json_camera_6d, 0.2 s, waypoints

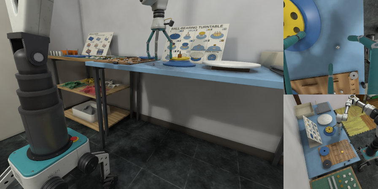R 93 -217 785, 1 94 34, -96 11 -26, 124, tips 0 -84 198, 53 30 200, -52 30 200. Base. Camera 879, 2 -94 -33
{"arm": {"position": [0.093, -0.217, 0.785], "rotation": [0.283, 0.322, -0.903, -0.959, 0.105, -0.263], "gripper": 0.124, "thumb": [0.000, -0.084, 0.198], "index": [0.053, 0.030, 0.200], "middle": [-0.052, 0.030, 0.200]}, "base": [0.000, 0.000, 0.000]}

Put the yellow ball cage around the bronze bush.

{"arm": {"position": [0.070, -0.202, 0.781], "rotation": [0.287, 0.319, -0.903, -0.958, 0.079, -0.277], "gripper": 0.108, "thumb": [0.000, -0.081, 0.199], "index": [0.043, 0.024, 0.200], "middle": [-0.042, 0.024, 0.200]}, "base": [0.000, 0.000, 0.000]}
